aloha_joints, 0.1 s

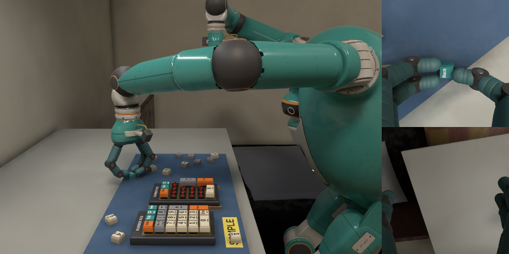R joints 125 69 -67 119 116 -98 -8, 392 -133 221, 0 0 -100, 0 100 0, 126, tips 0 -75 146, 12 74 147, -12 74 147. L joints 102 68 -81 83 -85 81 86, 579 290 18, 0 1 -100, 66 75 1, 12, tips 0 16 129, 12 -13 130, -12 -13 130. Torso joints 402. Camera 337 1071 349, 11 -96 -25, -99 -12 -1
[1.784, 1.190, -1.411, 1.452, -1.484, 1.409, 1.501, 0.09, 0.000, 0.016, 0.129, 0.012, -0.013, 0.130, -0.012, -0.013, 0.130, 2.180, 1.204, -1.172, 2.079, 2.025, -1.708, -0.148, 1.00, 0.000, -0.075, 0.146, 0.012, 0.074, 0.147, -0.012, 0.074, 0.147, 0.402]

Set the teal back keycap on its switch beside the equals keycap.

[1.801, 1.198, -1.402, 1.456, -1.475, 1.432, 1.492, 0.00, 0.000, 0.012, 0.128, 0.012, -0.010, 0.129, -0.012, -0.010, 0.129, 2.180, 1.204, -1.172, 2.079, 2.025, -1.708, -0.148, 1.00, 0.000, -0.075, 0.146, 0.012, 0.074, 0.147, -0.012, 0.074, 0.147, 0.402]
